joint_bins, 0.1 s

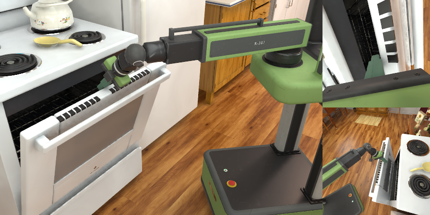R joints -12 109 -40 -68 -24, 793 6 832, 50 -50 -70, -50 50 -71, 0. Torso joints 513. Camera 736 1192 1451, -13 -84 -52, -99 15 1

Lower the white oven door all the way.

125 123 133 124 129 7 128
